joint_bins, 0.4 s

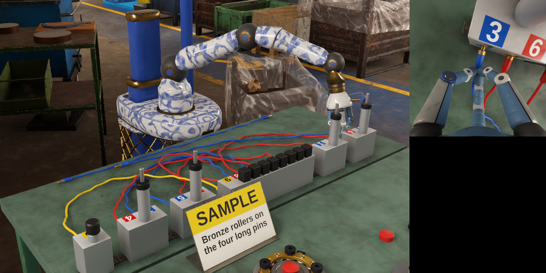R joints -34 57 -8 52 -2 57 134, 666 313 57, 28 0 -96, -21 -98 -6, 0, tips 0 -10 147, 6 4 148, -3 4 144. Torso joints 506. Base. Camera 1649 -1074 764, -72 56 -40, 61 79 -1

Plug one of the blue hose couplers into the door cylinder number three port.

134 143 129 100 130 141 124 115 128 129 127 128 128 126 128 128 126 128 128 128 128
